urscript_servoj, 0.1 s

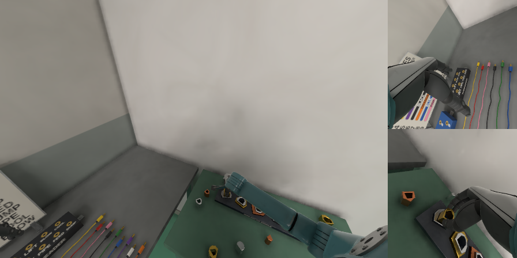R joints 5 37 -18 102 3 -74 63, 431 -384 57, 0 -2 -100, 79 -61 1, 29, tips 16 24 124, 23 68 125, 6 68 125. L joints 110 82 -122 129 51 -55 61, 409 341 257, 0 0 -100, -100 0 0, 96, tips 15 12 123, 21 -106 124, 4 -106 125. Torso joints 468. Base. Head -25 30. Camera 108 -38 690, 79 -36 -50, -42 -91 0
servoj([0.0925, 0.6479, -0.3157, 1.7803, 0.0490, -1.2983, 1.1013]) # right
rq_move(178) # right
set_thumb([0.016, 0.024, 0.124]) # right
set_index([0.023, 0.068, 0.125]) # right
set_middle([0.006, 0.068, 0.125]) # right
servoj([1.9265, 1.4348, -2.1312, 2.2577, 0.8824, -0.9655, 1.0591]) # left
rq_move(0) # left
set_thumb([0.015, 0.012, 0.123]) # left
set_index([0.021, -0.106, 0.124]) # left
set_middle([0.004, -0.106, 0.125]) # left
set_torso([0.468])
set_base([0.000, 0.000, 0.0000])
set_head([-0.4349, 0.5228])

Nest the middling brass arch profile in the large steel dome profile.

servoj([0.0921, 0.6470, -0.3187, 1.7752, 0.0486, -1.2879, 1.0971]) # right
rq_move(217) # right
set_thumb([0.016, 0.044, 0.119]) # right
set_index([0.022, 0.059, 0.123]) # right
set_middle([0.006, 0.059, 0.122]) # right
set_base([0.000, 0.000, -0.0001])
set_head([-0.4327, 0.5246])
